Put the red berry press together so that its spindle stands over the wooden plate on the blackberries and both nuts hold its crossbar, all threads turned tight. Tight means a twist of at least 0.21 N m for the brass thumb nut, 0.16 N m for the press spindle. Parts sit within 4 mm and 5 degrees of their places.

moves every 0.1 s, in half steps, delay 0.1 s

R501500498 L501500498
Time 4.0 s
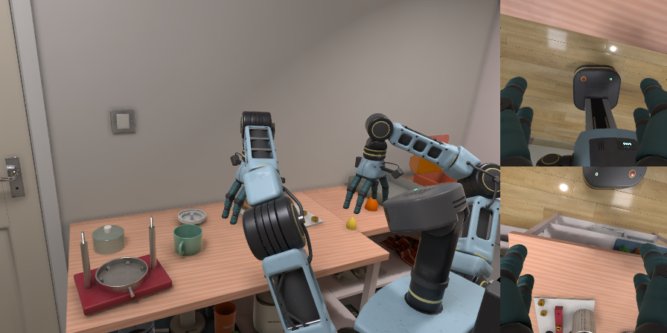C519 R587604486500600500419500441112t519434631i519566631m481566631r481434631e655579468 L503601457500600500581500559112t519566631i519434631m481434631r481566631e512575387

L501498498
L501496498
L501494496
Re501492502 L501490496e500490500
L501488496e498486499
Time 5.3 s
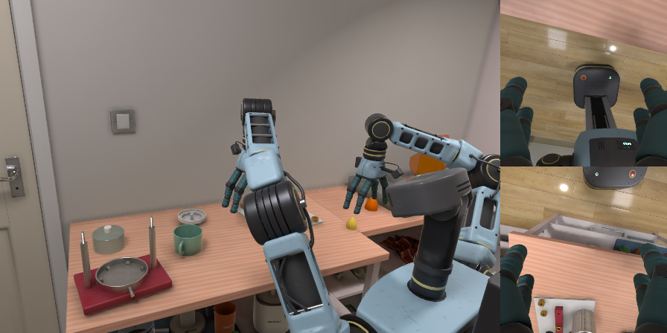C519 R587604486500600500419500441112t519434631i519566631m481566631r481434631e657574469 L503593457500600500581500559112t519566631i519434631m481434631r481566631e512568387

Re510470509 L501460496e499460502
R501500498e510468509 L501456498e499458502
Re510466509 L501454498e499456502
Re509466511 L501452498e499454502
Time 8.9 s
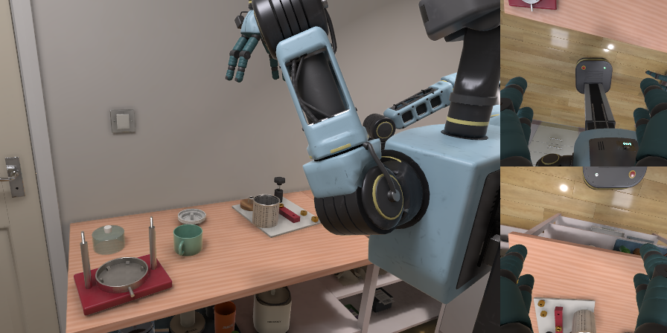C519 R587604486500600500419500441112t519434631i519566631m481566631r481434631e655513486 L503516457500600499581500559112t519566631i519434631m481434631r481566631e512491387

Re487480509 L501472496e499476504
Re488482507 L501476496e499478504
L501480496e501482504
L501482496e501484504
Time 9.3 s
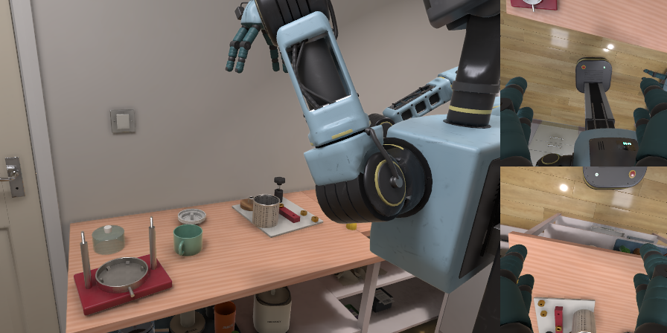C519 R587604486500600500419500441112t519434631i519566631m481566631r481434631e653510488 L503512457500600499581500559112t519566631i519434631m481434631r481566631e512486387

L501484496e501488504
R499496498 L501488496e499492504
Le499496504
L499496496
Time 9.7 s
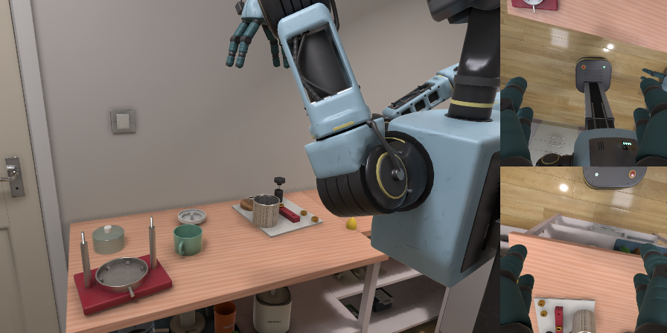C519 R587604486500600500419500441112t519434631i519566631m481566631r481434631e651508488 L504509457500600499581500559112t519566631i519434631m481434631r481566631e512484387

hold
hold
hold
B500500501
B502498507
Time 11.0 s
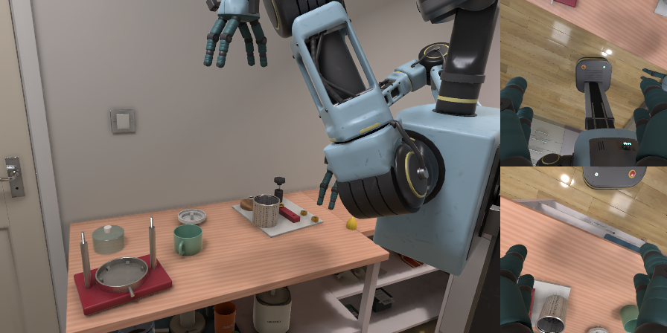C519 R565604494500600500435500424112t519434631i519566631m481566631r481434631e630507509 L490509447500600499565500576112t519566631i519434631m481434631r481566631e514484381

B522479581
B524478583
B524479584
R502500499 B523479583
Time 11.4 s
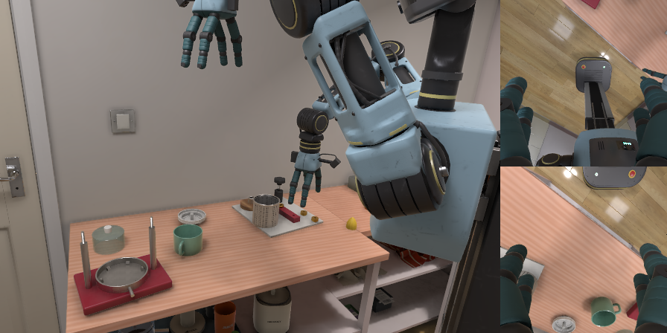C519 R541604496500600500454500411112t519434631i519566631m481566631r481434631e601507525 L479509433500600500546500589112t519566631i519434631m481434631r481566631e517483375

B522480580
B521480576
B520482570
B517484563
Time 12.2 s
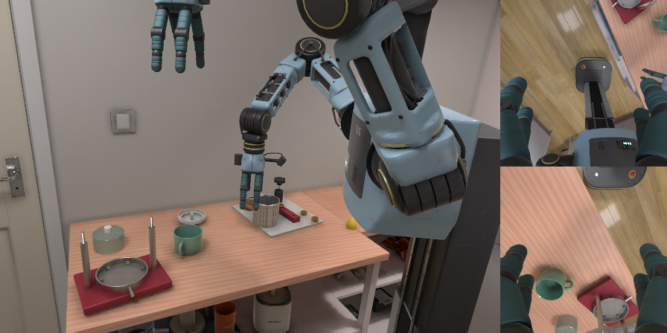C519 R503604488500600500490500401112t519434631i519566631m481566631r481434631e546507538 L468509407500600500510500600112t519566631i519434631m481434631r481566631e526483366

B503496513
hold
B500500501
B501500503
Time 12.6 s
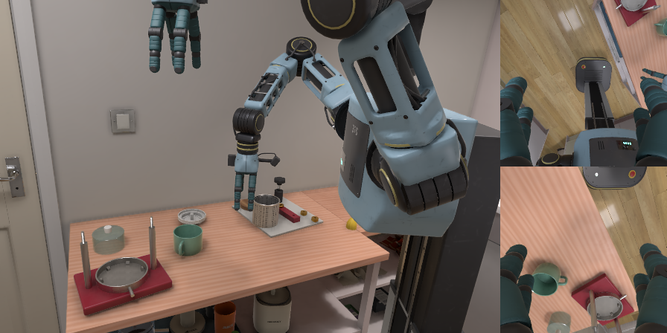C519 R500604487500600500493500400112t519434631i519566631m481566631r481434631e539507538 L468509405500600500506500600112t519566631i519434631m481434631r481566631e528483366

B502499505
B502498506
B502498508
B502497509
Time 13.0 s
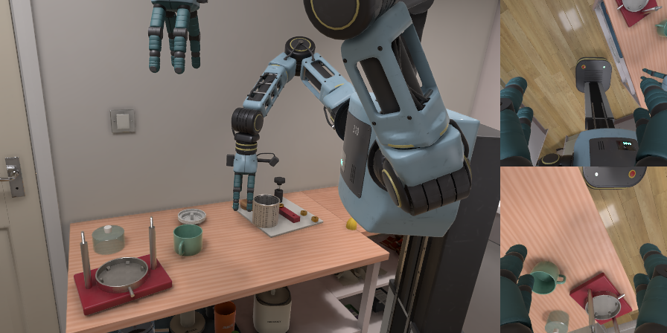C519 R498604486500600500495500400112t519434631i519566631m481566631r481434631e537507538 L468509403501600500505500600112t519566631i519434631m481434631r481566631e528484366

B503497511
B503496512
B503497513
B504496514
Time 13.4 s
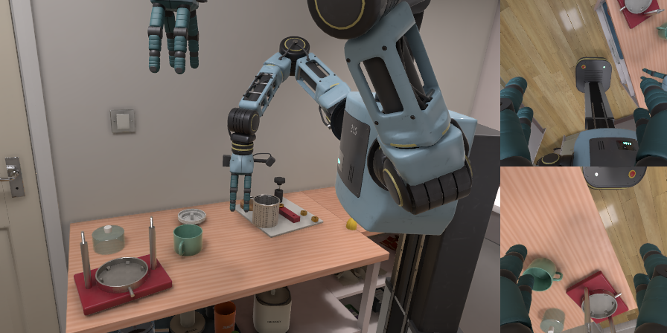C519 R496604485500600500498500400112t519434631i519566631m481566631r481434631e533507538 L468509401500600500502500600112t519566631i519434631m481434631r481566631e529483365

B504496515
B504495516
B504496517
B505495518
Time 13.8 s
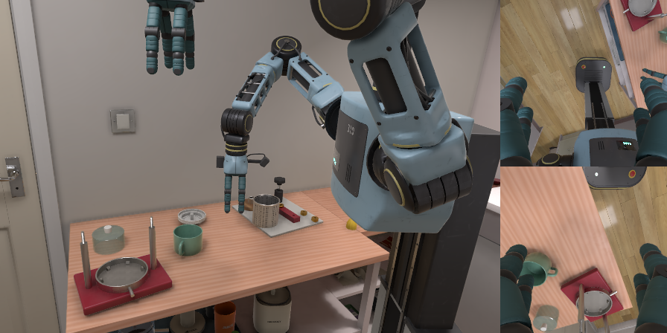C519 R492604483500600500502500400112t519434631i519566631m481566631r481434631e527507537 L467509398501600500497500600112t519566631i519434631m481434631r481566631e530483365

B505495518
B505495518
B505495519
B505495519
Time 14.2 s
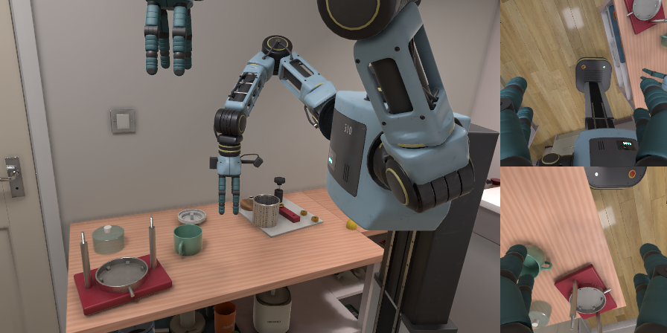C519 R487604480500600500508500400112t519434631i519566631m481566631r481434631e519507536 L467509394500600500492500600112t519566631i519434631m481434631r481566631e531483364

B505495519
B505495518
B505495518
B505495517
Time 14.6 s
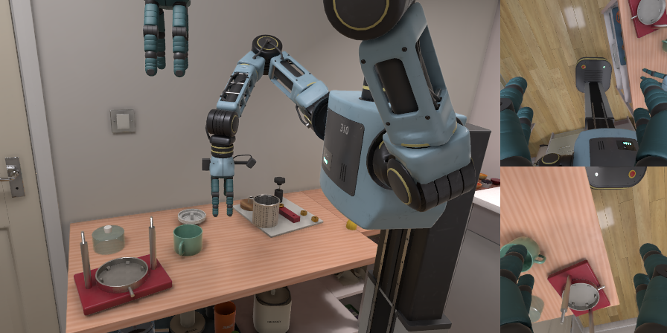C519 R482604477500600500513500401112t519434631i519566631m481566631r481434631e512507535 L467509390500600500487500599112t519566631i519434631m481434631r481566631e533483364

B504496517
B504496516
B504496515
B504496514
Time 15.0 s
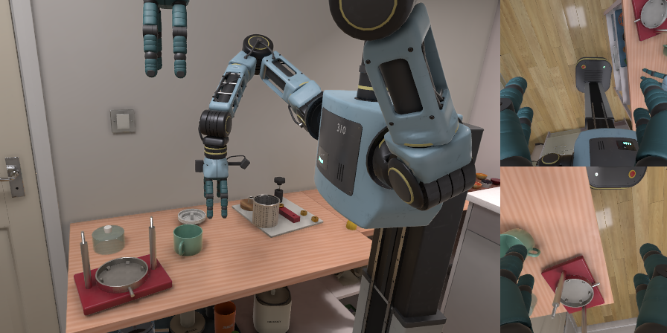C519 R478604474500600500518500402112t519434631i519566631m481566631r481434631e505507533 L468509386501600500482500598112t519566631i519434631m481434631r481566631e534483363

B503496513
B503497512
B503497511
B503498509
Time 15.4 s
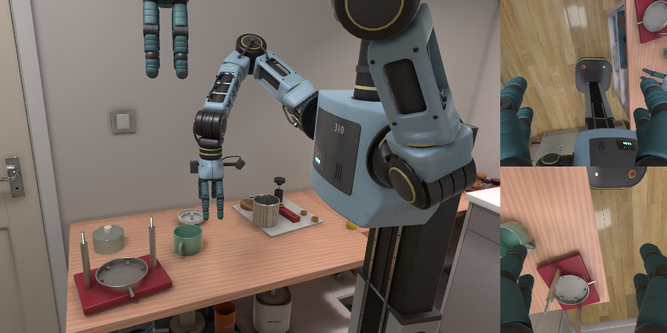C519 R476604472500600500521500402112t519434631i519566631m481566631r481434631e500507532 L468509384501600500479500598112t519566631i519434631m481434631r481566631e536483363

B502498508
B501498506
B501498505
hold
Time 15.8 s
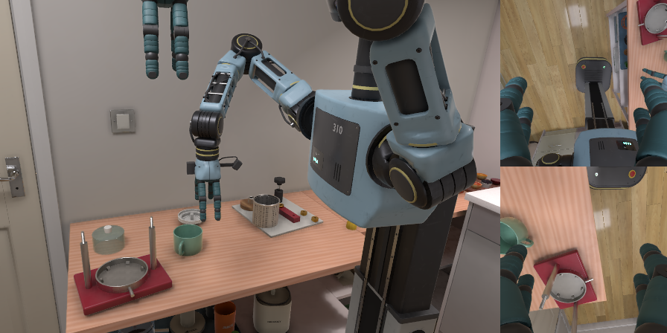C519 R474604470500600500523500403112t519434631i519566631m481566631r481434631e496507531 L468509382501600500477500597112t519566631i519434631m481434631r481566631e536483363

hold
L502500499
hold
hold
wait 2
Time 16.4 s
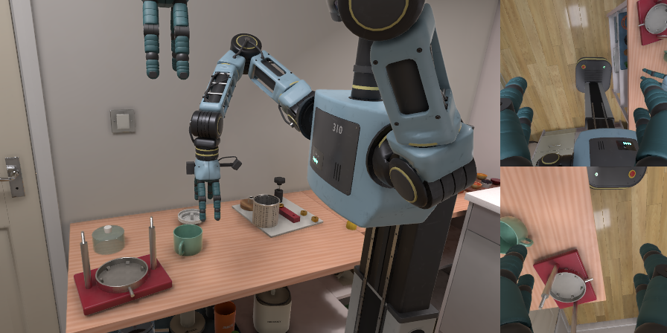C519 R474604470500600500524500403112t519434631i519566631m481566631r481434631e496507530 L468509382501600500476500597112t519566631i519434631m481434631r481566631e536483363

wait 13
R504488501500504500500t500511500i500490500m500490500r500510500
R504478507500510500500t500512500i500488500m500488500r500512500
R507470533500526500500t500511500i500489500m500489500r500511500
R511474565499540502500t500510499i500490499m500490499r500510499
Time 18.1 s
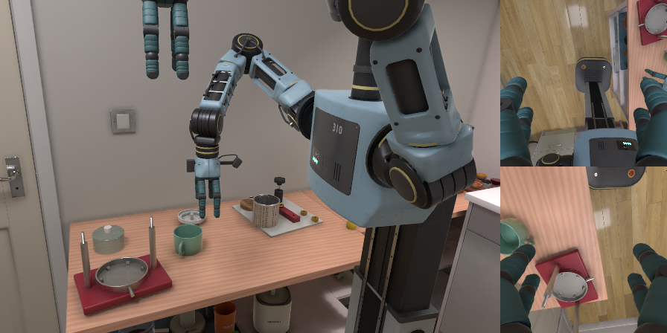C519 R474602471500600500520500402096t519444631i519557632m481557632r481443632e497507531 L468509382501600500476500597112t519566631i519434631m481434631r481566631e536483363

R516496604500554500500t500511500i500489500m500489500r500511500
R523520631502560501500t500511500i500489500m500489500r500511500e602562604
R528538643502564499500t500512500i500489500m500489500r500511500e610544583
R528546645502564499500t500512500i500489500m500489500r500511500e606496544
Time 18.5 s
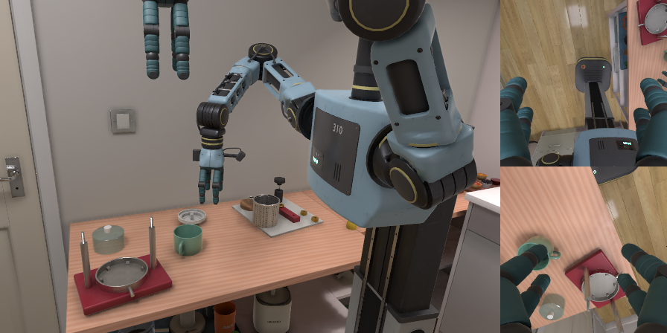C519 R476602488500600499490499400072t519457631i519545631m481545631r481455631e510513546 L468509382501600500476500597112t519566631i519434631m481434631r481566631e536483363

R527546647502566499500t500512500i500489500m500489500r500511500e593450508
R528546651502566499500t500512500i500489500m500489500r500511500
R529544656504568501500t500512500i500488500m500488500r500512500
R528546660504568501500t500513500i500488500m500488500r500512500
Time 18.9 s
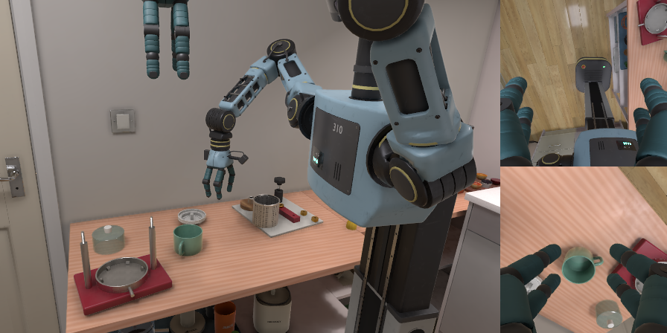C519 R480610512500600498455499411046t519471631i519533631m481533631r481467631e526509551 L468509382501600500476500597112t519566631i519434631m481434631r481566631e536484363

R527546661504570501500t500506500i500487500m500487500r500513500
R527546661502568499500t500505500i500494500m500494500r500506500
R527546661502568499500i500494500m500494500r500506500
R527546661502568499500t500506499i500493498m500493498r500507498
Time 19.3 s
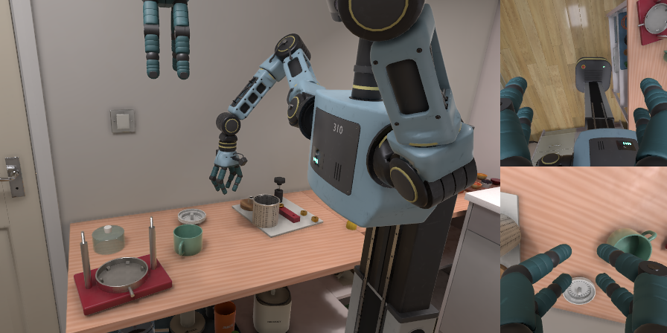C519 R484618539500600498424499435024t519481631i519521632m481521632r481479632e534505550 L468509382501600500476500597112t519566631i519434631m481434631r481566631e536484363

R528546660504568501500t500501500i500497500m500497500r500503500
R528546660504568501500
R530546660504568499500
R530546660504570499500
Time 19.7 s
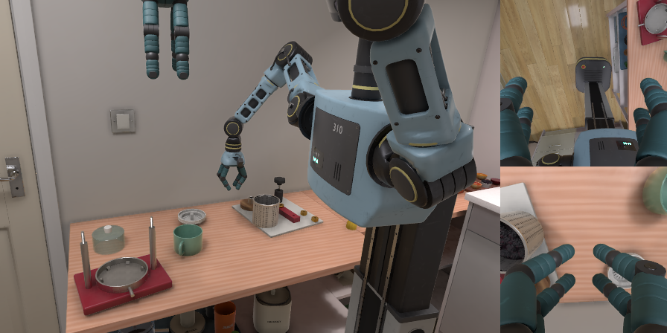C519 R488626565500600498405499469019t519483631i519518631m481518631r481482631e536511553 L468509382501600500476500597112t519566631i519434631m481434631r481566631e536484363

R532548659504570499500
R537552656504570501500
R547556648504570501500
R561560638504572499500
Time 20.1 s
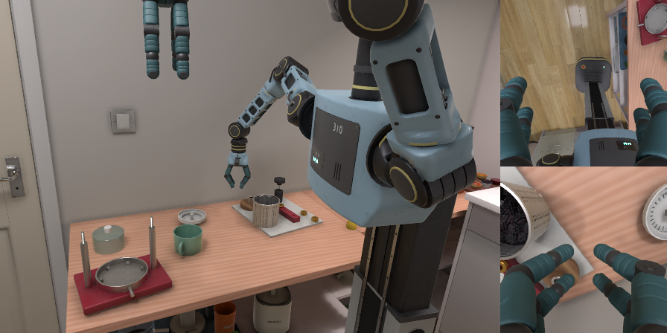C519 R493635591500600498400500509020t519483631i519518631m481518631r481482631e534522557 L468509382500600500476500597112t519566631i519434631m481434631r481566631e536484363

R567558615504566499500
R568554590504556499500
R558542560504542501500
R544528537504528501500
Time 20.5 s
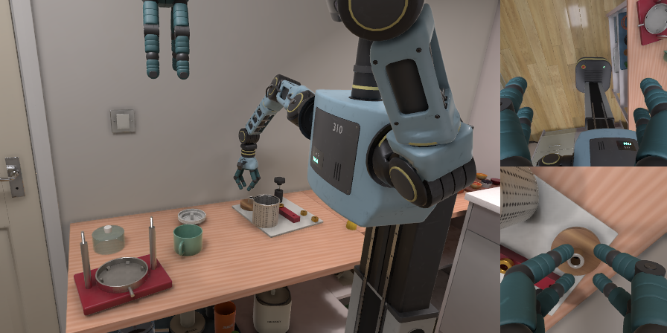C519 R503645609500600498410501544020t519483631i519518631m481518631r481482631e530536560 L468509382500600500476500597112t519566631i519434631m481434631r481566631e536484363

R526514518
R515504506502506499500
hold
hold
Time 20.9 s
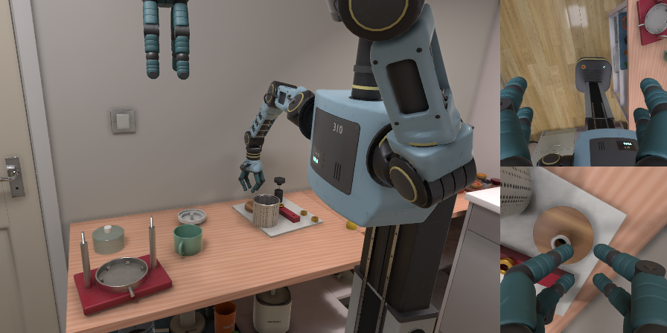C519 R508648612500600500415500552020t519483631i519518631m481518631r481482631e529541560 L468509382501600500476500597112t519566631i519434631m481434631r481566631e536484363

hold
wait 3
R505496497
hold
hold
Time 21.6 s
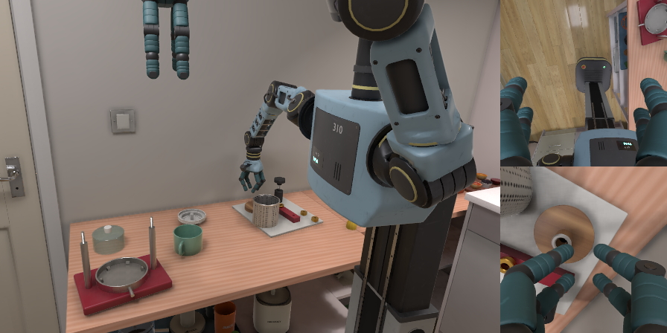C519 R508648612500600500415500552020t519483631i519518631m481518631r481482631e529541560 L468509382501600500476500597112t519566631i519434631m481434631r481566631e536484363

hold
R506500493
R510502486
R520504474e518482501
R526506466e530482504
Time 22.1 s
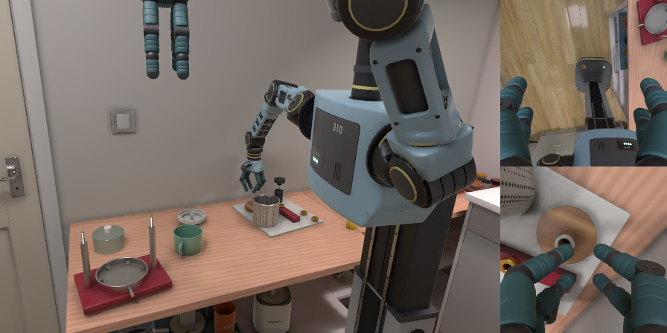C519 R509648611500600500414500552020t519483631i519518631m481518631r481482631e529540560 L468509382501600500476500597112t519566631i519434631m481434631r481566631e536484363

R528506466
R522506473
R515502483
hold
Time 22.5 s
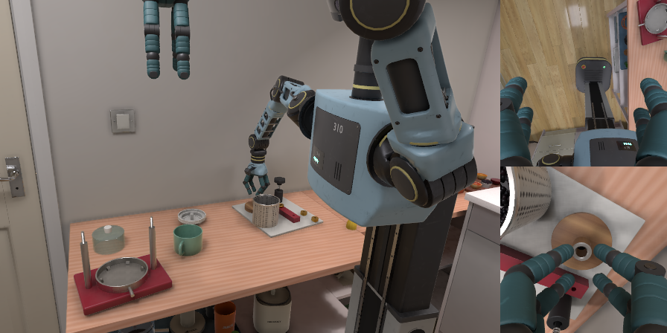C519 R513649606500600500415500552020t519483631i519518631m481518631r481482631e534537560 L468509382500600500476500597112t519566631i519434631m481434631r481566631e536483363

hold
hold
hold
hold
Re506502500
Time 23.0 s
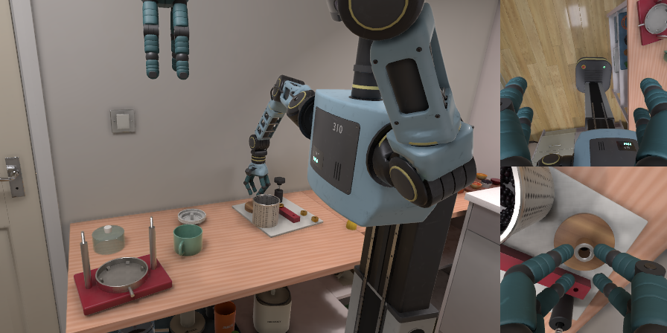C519 R513650606500600500415500552020t519483631i519518631m481518631r481482631e534536560 L468509382501600500476500597112t519566631i519434631m481434631r481566631e536483363

Re518506501
Re534514503
Re539516503
Re543522504
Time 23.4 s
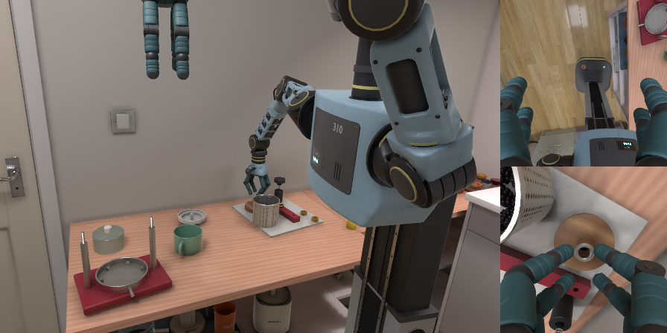C519 R513649606500600500415500552020t519483631i519518631m481518631r481482631e537537561 L468509382501600500476500597112t519566631i519434631m481434631r481566631e536484363

Re543524502
Re549530501
Re551536498 Le497502503
R501498498e552544494
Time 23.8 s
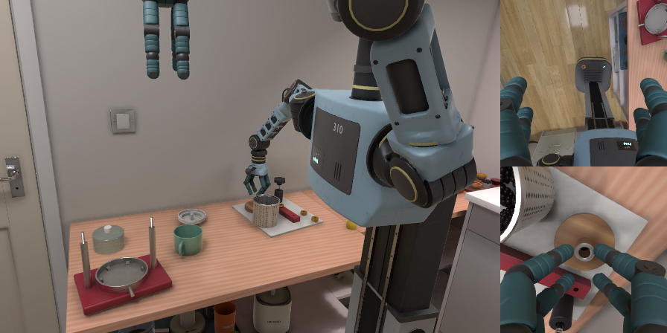C519 R513649606500600500415500552020t519483631i519518631m481518631r481482631e544541561 L468509382501600500476500597112t519566631i519434631m481434631r481566631e536484363

Re550548491
Re549554487
Re546562484
Re543568479
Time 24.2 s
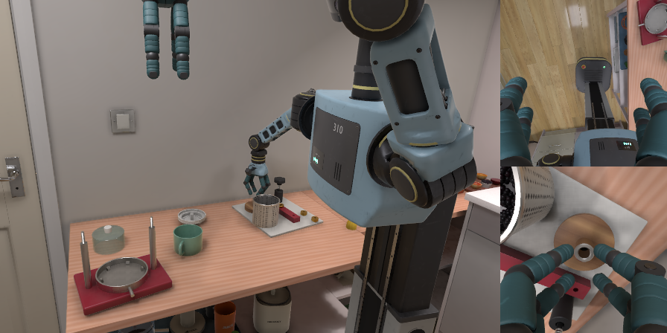C519 R513649606500600500415500552020t519483631i519518631m481518631r481482631e553548559 L468509382501600500476500597112t519566631i519434631m481434631r481566631e536484363

Re536572477
Re528576473
Re521580469
R502500499e511578468
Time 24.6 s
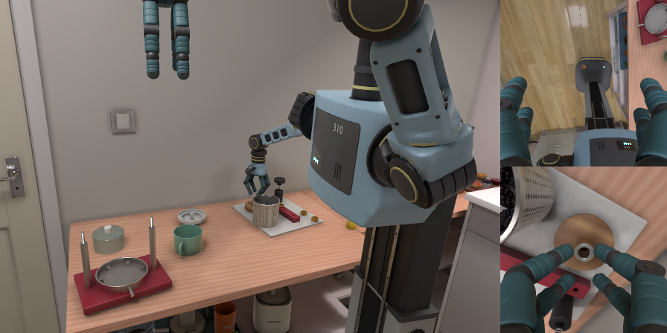C519 R513649606500600500415500552020t519483631i519518631m481518631r481482631e560560556 L468509382501600500476500597112t519566631i519434631m481434631r481566631e536484363

R502508499e501560475
R502516499502500501500
R502530501
R500538500
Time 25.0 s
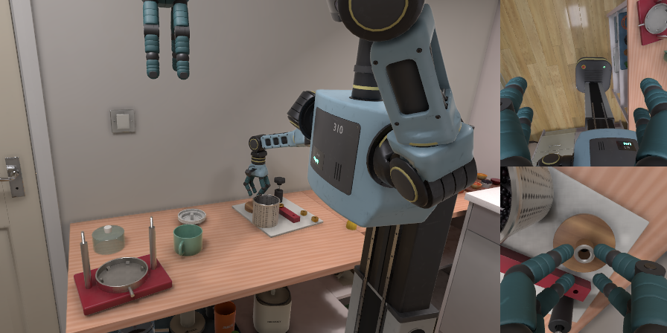C519 R513651606500600500415500552020t519483631i519518631m481518631r481482631e561571551 L468509382501600500476500597112t519566631i519434631m481434631r481566631e536484363

R500542500
R502540499
R502534499
R502526499
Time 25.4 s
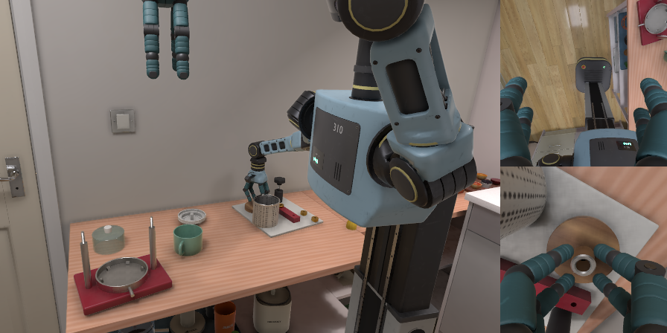C519 R513659606500600500415500552020t519483631i519518631m481518631r481482631e558573551 L468509382501600500476500597112t519566631i519434631m481434631r481566631e536484363

R502516499
hold
hold
hold
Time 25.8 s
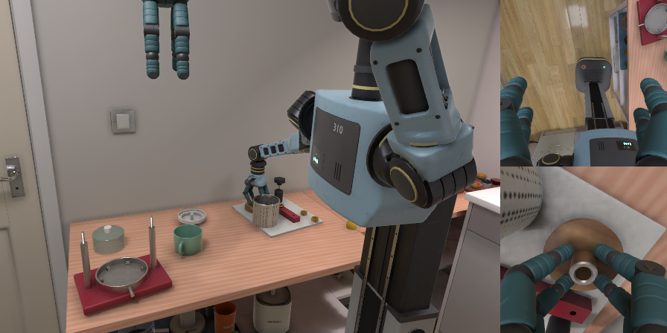C519 R513661606500600500415500552020t519483631i519518631m481518631r481482631e556575551 L468509382501600500476500597112t519566631i519434631m481434631r481566631e536484363

Rt500506500i500494500m500494500r500506500
hold
Rt500506500i500494500m500494500r500506500
Rt500506500i500494500m500494500r500506500
Rt500506500i500494500m500494500r500506500
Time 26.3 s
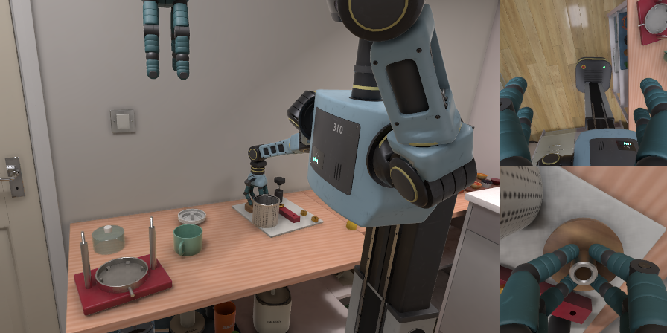C519 R513661606500600500415500552008t519489631i519512632m481512632r481488632e556575551 L468509382501600500476500597112t519566631i519434631m481434631r481566631e536484363

Rt500506500i500494500m500494500r500506500
Rt500502499i500498499m500498499r500502499
Rt500504498i500494497m500493497r500506497
Rt500507496i500489494m500489494r500511494
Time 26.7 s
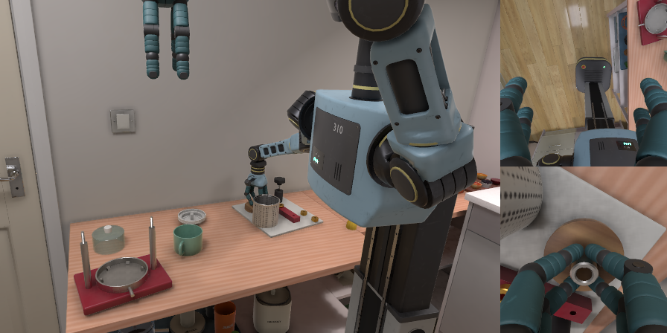C519 R513661606500600500415500552000t519493632i519509632m481510632r481491632e556575551 L468509382501600500476500597112t519566631i519434631m481434631r481566631e536484363

Rt500508496i500486493m500486493r500514493
R502496499t500506497i500490495m500489495r500510495
R502488499i500492497m500492497r500507497
R503474497
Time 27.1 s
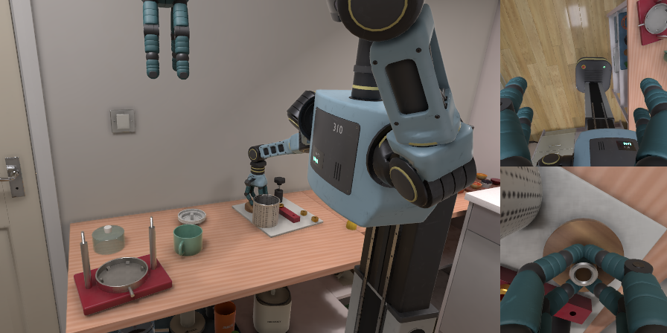C519 R513662606500600500415500552000t519494630i519506630m481506630r481494630e556575551 L468509382501600500476500597112t519566631i519434631m481434631r481566631e536484363

R503452497499496502500t499505498
R504428495499492502500
R505400491500486500500i500491496m500492496r500508497
R507380481500482500500t500506497i500490495m500490495r500509496
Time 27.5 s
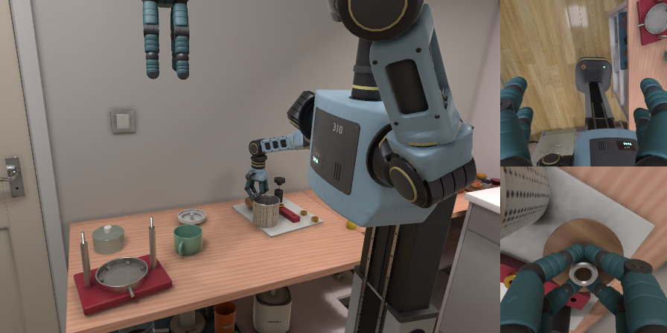C519 R513653606499600500413499550000t519494630i519507631m481506631r481494630e560572551 L468509382501600500476500597112t519566631i519434631m481434631r481566631e536484363

R514374458500476500500t500507497i500489495m500489495r500511495
R523382434500470500500i500488494m500489494e579438485
R531412405500468500500e585420478
R538444386498468499500e579402477
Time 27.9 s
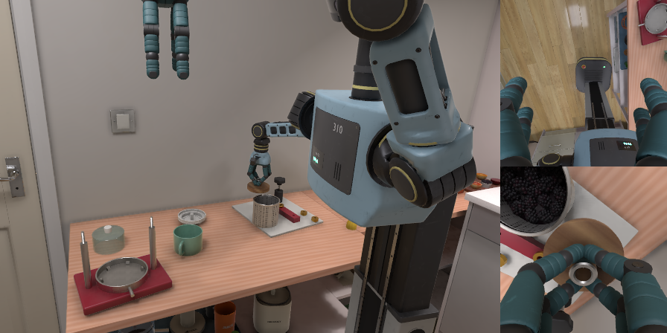C519 R515634599499600501407499537000t519494630i519506630m481506630r481494630e571563550 L468509382501600500476500597112t519566631i519434631m481434631r481566631e536484363

R538472386498474499500e559390481
R533488399496478499500r500511495e532382490 Le500502500
R524496424496486499500e509398498
R517502449e498426499 Le500500500
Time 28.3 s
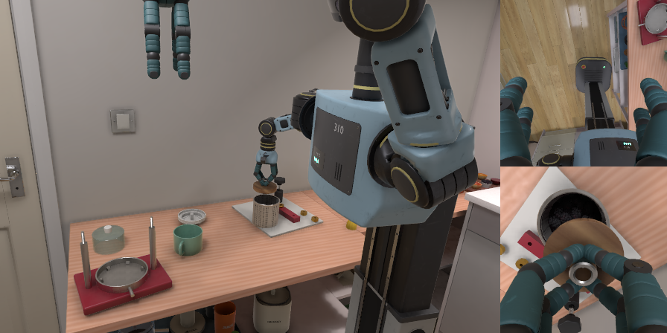C519 R521628581500600501403499522000t519494630i519506630m481506630r481494630e582546547 L468509382500600500476500597112t519566631i519434631m481434631r481566631e536484363

R510502472498496501500e498460499
hold
hold
R505498497
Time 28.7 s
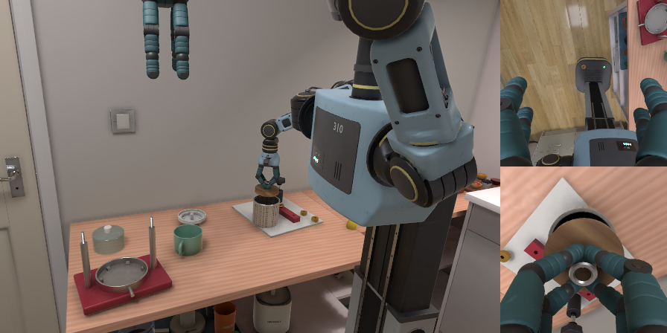C519 R522629577499600500402499520000t519494630i519506630m481506630r481494630e582537547 L468509382501600500476500597112t519566631i519434631m481434631r481566631e536483363

hold
hold
R503508497
R503520497499500498500e482494512
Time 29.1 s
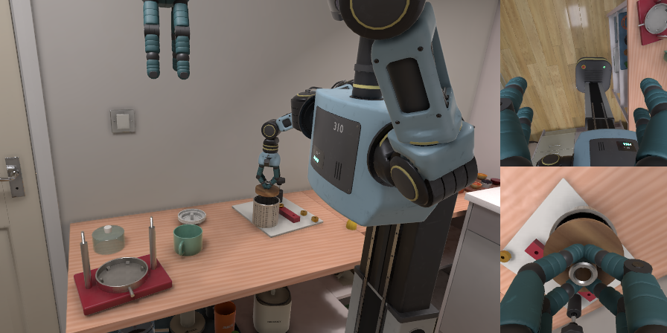C519 R522629576499600500402499520000t519494630i519506630m481506630r481494630e582536546 L468509382500600500476500597112t519566631i519434631m481434631r481566631e536483362

R503532497e474488518
R502538499e465484521
R501538498e467488520
R501538498e465492519
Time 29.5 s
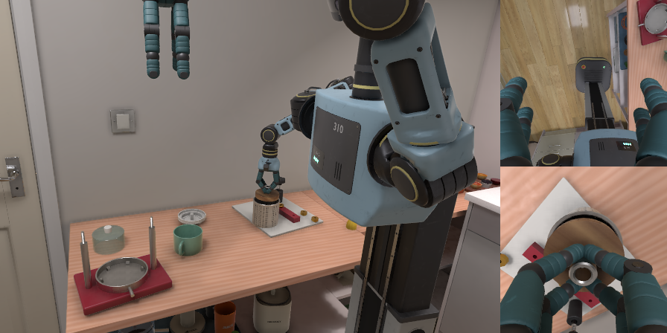C519 R522635576500600499402501520000t519494630i519506630m481506630r481494630e579535549 L468509382500600500476500597112t519566631i519434631m481434631r481566631e536483363

R503542497e465494519
R503546497e459494522
R505540497
R502530499
